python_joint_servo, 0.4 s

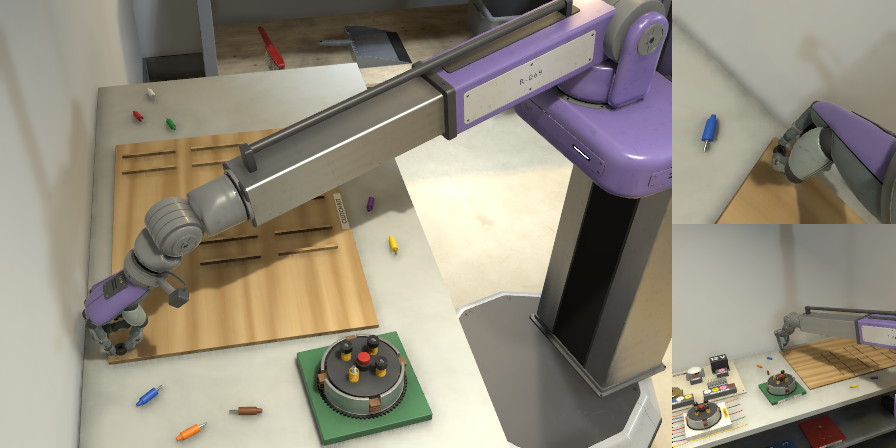R joints -4 81 312 -10 -45 16, 945 56 883, 0 0 -100, 99 -13 0, 0, tips 15 34 121, 16 62 122, 7 33 80, -8 30 73, -17 31 64. Torso joints 705. Base. Camera 997 916 1847, -32 -67 -67, -90 43 0
arm.servo_j([-0.071, 1.419, 0.312, -0.175, -0.788, 0.284])
arm.gripper.move(0.000)
arm.move_thumb(0.015, 0.034, 0.121)
arm.move_index(0.016, 0.062, 0.122)
arm.move_middle(0.007, 0.033, 0.080)
arm.move_ring(-0.008, 0.030, 0.073)
arm.move_little(-0.017, 0.031, 0.064)
torso.move(0.705)
base.move(0.000, 0.000, 0.000)

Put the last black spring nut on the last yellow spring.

arm.servo_j([-0.071, 1.426, 0.310, -0.174, -0.795, 0.283])
arm.move_thumb(0.016, 0.042, 0.118)
arm.move_index(0.017, 0.054, 0.120)
arm.move_middle(0.007, 0.032, 0.074)
arm.move_ring(-0.008, 0.029, 0.067)
arm.move_little(-0.016, 0.030, 0.059)
